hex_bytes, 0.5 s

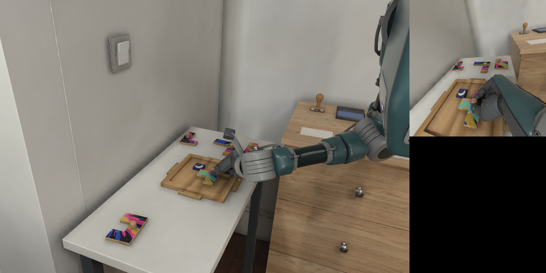R 46 513 838, -66 67 33, 42 -3 91, 3, tips 16 34 124, 16 59 126, 7 45 63, -10 43 56, -22 42 51. Base. Camera 550, 1 43 90, 100 -3 0

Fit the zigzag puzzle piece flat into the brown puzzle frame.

7CC8048167ED80A803FE8800800800800800800800800800800800800800800800800800800
